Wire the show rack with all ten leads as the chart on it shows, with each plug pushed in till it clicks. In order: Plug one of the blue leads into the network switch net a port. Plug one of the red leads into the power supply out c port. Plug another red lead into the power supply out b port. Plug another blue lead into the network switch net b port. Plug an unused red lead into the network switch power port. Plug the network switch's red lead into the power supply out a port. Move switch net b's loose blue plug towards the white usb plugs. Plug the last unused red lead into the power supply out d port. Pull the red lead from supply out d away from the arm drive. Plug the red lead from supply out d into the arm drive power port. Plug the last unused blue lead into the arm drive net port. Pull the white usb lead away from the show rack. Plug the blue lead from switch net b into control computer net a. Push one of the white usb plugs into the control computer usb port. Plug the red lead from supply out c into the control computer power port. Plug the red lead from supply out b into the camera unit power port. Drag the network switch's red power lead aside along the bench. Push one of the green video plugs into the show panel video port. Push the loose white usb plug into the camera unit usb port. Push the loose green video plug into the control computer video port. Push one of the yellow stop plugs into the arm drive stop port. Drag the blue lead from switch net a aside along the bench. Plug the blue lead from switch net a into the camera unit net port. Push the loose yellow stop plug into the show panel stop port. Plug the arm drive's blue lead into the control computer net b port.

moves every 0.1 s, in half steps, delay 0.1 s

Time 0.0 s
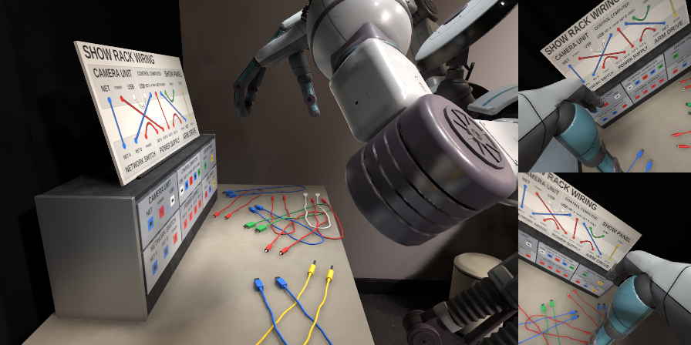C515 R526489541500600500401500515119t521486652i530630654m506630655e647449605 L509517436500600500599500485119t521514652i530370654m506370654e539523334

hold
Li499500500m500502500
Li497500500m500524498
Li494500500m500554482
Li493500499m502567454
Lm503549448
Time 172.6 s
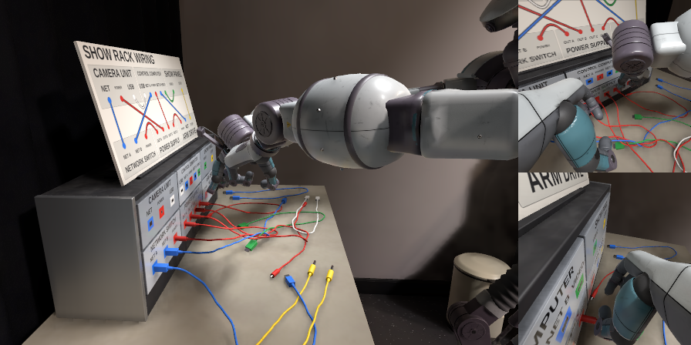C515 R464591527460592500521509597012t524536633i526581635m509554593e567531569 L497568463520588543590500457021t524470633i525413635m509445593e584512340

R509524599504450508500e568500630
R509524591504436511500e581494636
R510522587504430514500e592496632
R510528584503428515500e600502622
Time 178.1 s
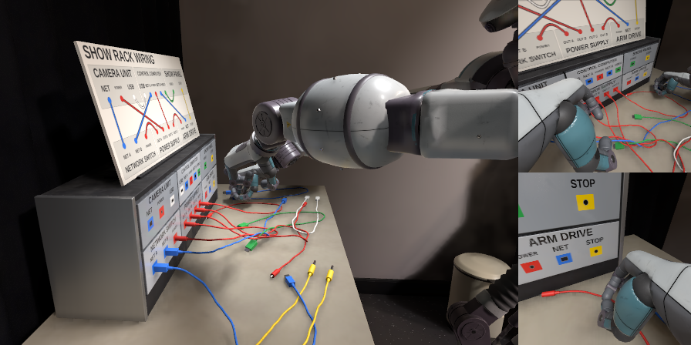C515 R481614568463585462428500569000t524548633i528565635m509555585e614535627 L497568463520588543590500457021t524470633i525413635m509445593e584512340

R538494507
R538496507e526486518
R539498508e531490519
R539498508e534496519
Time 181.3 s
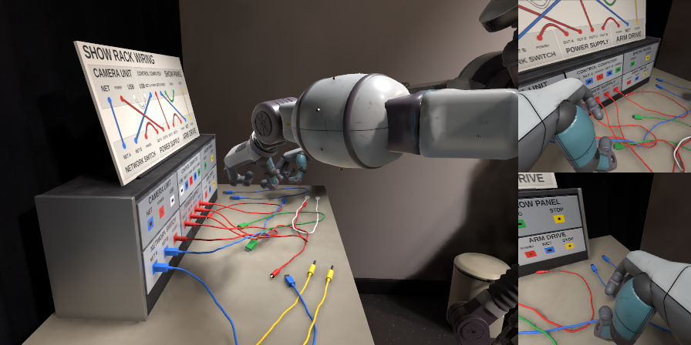C515 R524597576463585462428500569012t524535633i526581635m509554593e652525645 L497568463520588543590500457021t524470633i525413635m509445593e584512340

hold
hold
hold
hold
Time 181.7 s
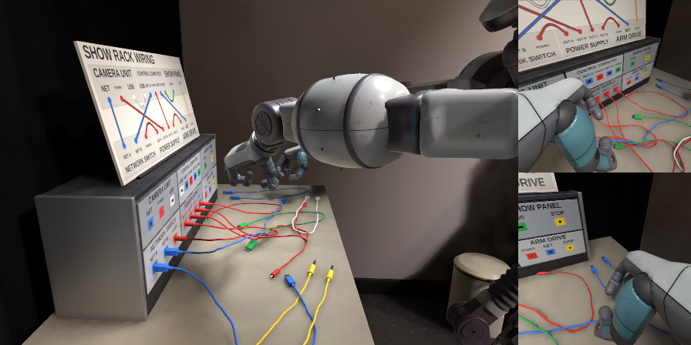C515 R525596576463585462428500569012t524535633i526581635m509554593e653523646 L497568463520588542590500457021t524470633i525413635m509445593e584512340

R500488500
R496478499
R468478495
R436486490
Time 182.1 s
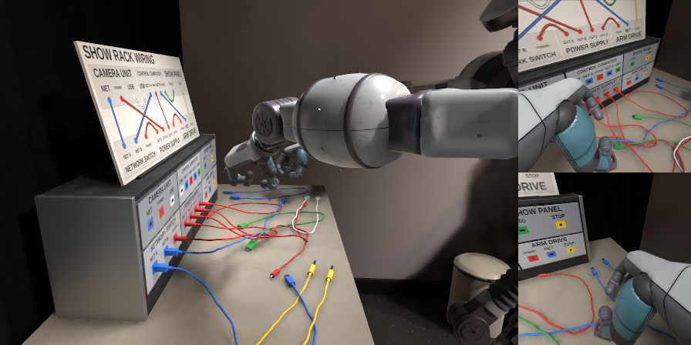C515 R524593576463585462428500569012t524535633i526581635m509554593e653523646 L497568463520588542590500457021t524470633i525413635m509445593e584512340

R406506484e417514475
R388524480e398514465
R381532480
R381534480502500501500
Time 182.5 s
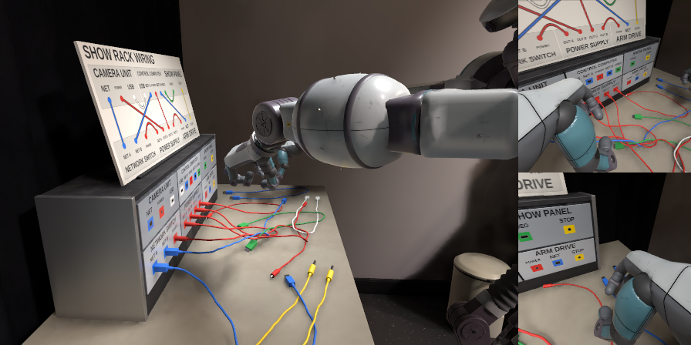C515 R503596572464585461427501569012t524535633i526581635m509554593e637525641 L497568463520588542590500457021t524470633i525413635m509445593e584512340

R382536481e404528447
R382538481e402522440
R390546481e413528439
R406556484e426532442
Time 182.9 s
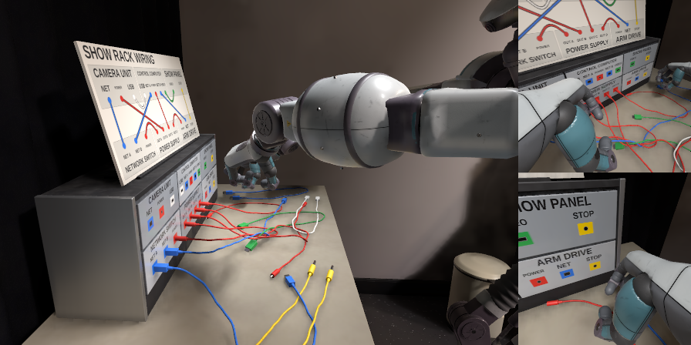C515 R478604568465585461427501568012t524535633i526581635m509554593e615530629 L497568463520588542590500457021t524470633i525413635m509445593e584512340

R443550491
R478536498
R498520503
R499512502
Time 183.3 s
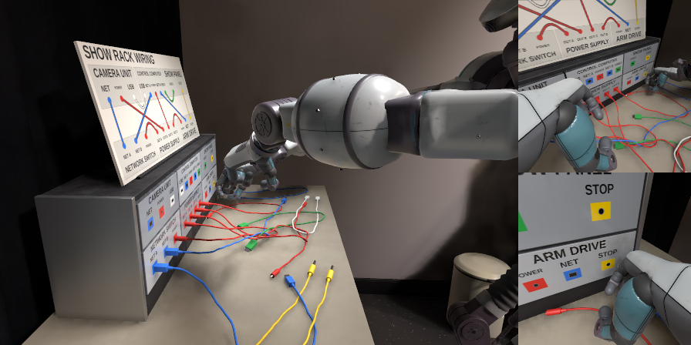C515 R468613566464585462427500569012t524535633i526580635m509554593e605536620 L497568463520588542590500457021t524470633i525413635m509445593e584512340

Ri500501500
Ri500501500
hold
hold
R499510502i500502500
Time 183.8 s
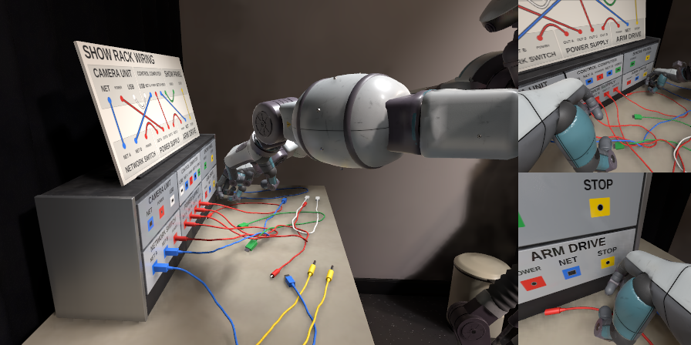C515 R468614566463585462428499569012t524535633i526581635m509554593e605537620 L497568463520588542590500457021t524470633i525413635m509445593e584512340

R498518499
R498526499498498499500
R497528498i500501501
R498526499
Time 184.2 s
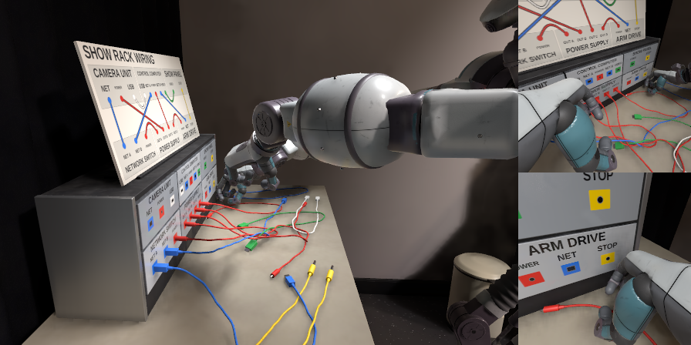C515 R468617566463585462428499569013t524535633i526582635m509554593e605539620 L497568463520588542590500457021t524470633i525413635m509445593e584512340

R498520499
R498510499i500499500
hold
hold
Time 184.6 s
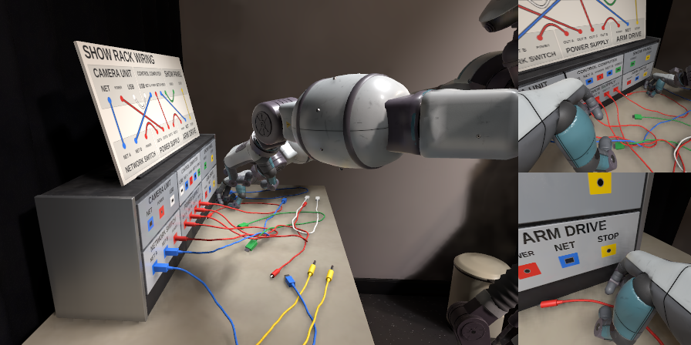C515 R467621566464585461427500569013t524535633i526582636m509554593e604541619 L496568463520588542590500457021t524470633i525413635m509445593e584512340

hold
hold
R502504501
R502506501e497492500
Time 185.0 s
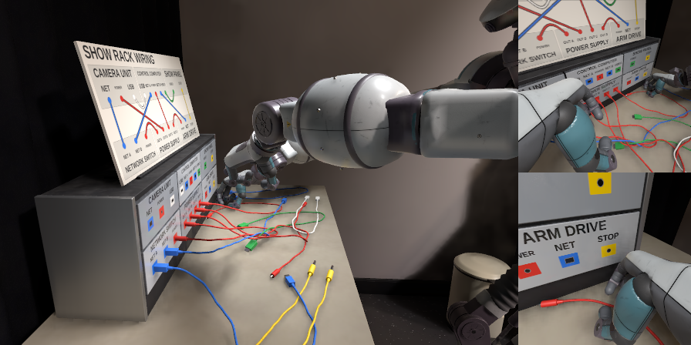C515 R467621566464585461427500569013t524535633i526581636m509554593e604541619 L497568463520588542590500457021t524470633i525413635m509445593e584512340

R502508501e500498500
R500500500t500500501e503506500
hold
hold
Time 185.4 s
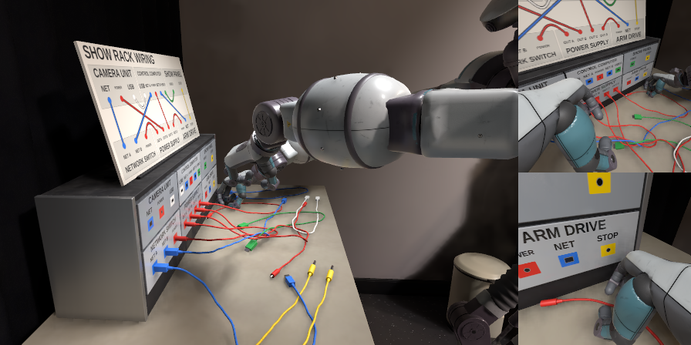C515 R468621566464585461427500569012t524535633i526581636m509554593e604541619 L497568463520588542590500457021t524470633i525413635m509445593e584512340

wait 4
R500502500t499501500i500498500
Rt500504500i501495500
Ri501495500
Rt500504500i501495500
